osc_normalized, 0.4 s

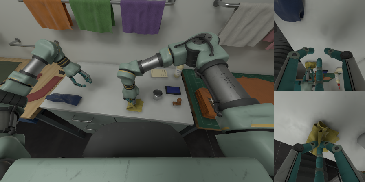R 410 29 471, -1 -6 -100, -11 -99 6, 0, tips 0 -11 147, 6 4 146, -5 4 146. L 525 334 528, -4 -38 -92, 91 37 -19, 32, tips 0 24 147, 21 -12 147, -21 -12 147. Base. Head 0 52. Camera 102 3 973, 62 0 -79, 0 -100 0

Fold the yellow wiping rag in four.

[-0.022, -0.091, -0.077, 0.014, 0.003, 0.000, 0.85, 0.000, 0.000, 0.000, 0.000, 0.000, 0.000, 0.000, 0.000, 0.000, 0.000, 0.000, 0.000, 0.000, 0.000, 0.000, 0.54, 0.000, 0.000, 0.000, 0.000, 0.000, 0.000, 0.000, 0.000, 0.000, 0.000, 0.000, 0.000, 0.000, 0.000]
